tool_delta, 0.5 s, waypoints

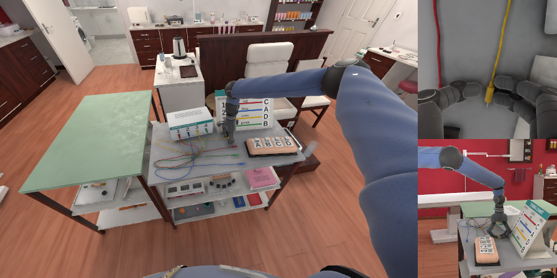R 127 749 734, 0 100 1, -18 -1 98, 17, tips 0 -20 158, 15 20 160, -15 20 160. Base. Camera 750, 0 71 70, 100 0 0

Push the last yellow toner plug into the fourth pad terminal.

R501503500501500500492t500504501i500496501m500496501 B500500500
